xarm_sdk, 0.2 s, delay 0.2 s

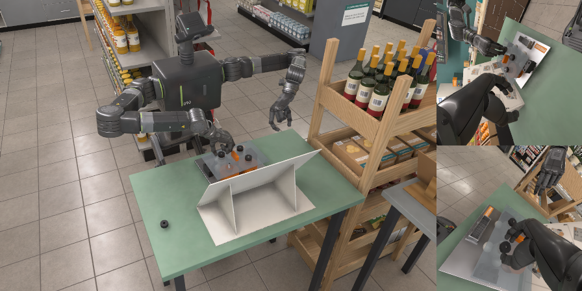R 377 -18 108, 0 -1 -100, 7 100 -1, 33, tips 15 23 124, 24 71 125, 7 71 125, -10 40 65, -21 39 59. L 418 258 173, 48 4 -88, 6 99 9, 45, tips 15 -17 124, 24 -76 125, 6 -77 125, -10 -40 66, -21 -39 59. Base. Camera 1319 -509 992, -70 35 -63, 46 89 -1
right.set_servo_cartesian([377.2, -17.7, 107.8, -179.7, -0.1, 176.0])
right.set_gripper_position(292)
right.move_thumb(15.0, 22.9, 124.2)
right.move_index(24.1, 71.0, 125.4)
right.move_middle(6.6, 70.8, 125.1)
right.move_ring(-9.8, 40.3, 65.5)
right.move_little(-21.4, 39.5, 58.8)
left.set_servo_cartesian([417.7, 257.7, 172.6, 174.4, 28.4, 173.6])
left.set_gripper_position(396)
left.move_thumb(15.0, -17.0, 124.0)
left.move_index(24.1, -76.4, 125.1)
left.move_middle(6.3, -77.2, 125.5)
left.move_ring(-9.8, -40.3, 65.9)
left.move_little(-21.0, -39.2, 59.3)
base.move(0.0, 0.0, 0.0)

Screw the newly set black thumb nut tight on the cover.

right.set_servo_cartesian([378.5, -17.8, 103.3, -179.8, -0.1, 223.9])
right.set_gripper_position(290)
right.move_thumb(15.3, 23.1, 124.2)
right.move_index(24.1, 70.2, 125.4)
right.move_middle(6.1, 70.5, 125.1)
right.move_ring(-9.9, 40.3, 65.4)
right.move_little(-21.2, 39.5, 58.8)
left.set_servo_cartesian([418.3, 257.4, 172.3, 174.4, 28.4, 173.6])
left.move_thumb(14.9, -17.4, 124.0)
left.move_index(24.2, -75.9, 125.1)
left.move_middle(6.3, -77.2, 125.4)
left.move_ring(-9.9, -40.1, 65.1)
left.move_little(-20.7, -39.2, 59.4)
base.move(-0.1, -0.2, 0.0)
